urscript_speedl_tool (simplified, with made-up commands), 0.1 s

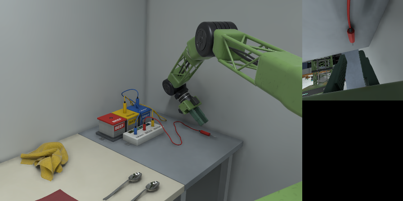R 270 603 1379, 60 64 -47, 62 0 78, 30. Base. Camera 662, 1 34 94, 100 -3 0

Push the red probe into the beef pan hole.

speedl(in_tool([0.080, 0.018, 0.112, -0.09, -0.01, -0.06]), a=5)
rq_move(181)
set_base([0.000, 0.000, 0.00])
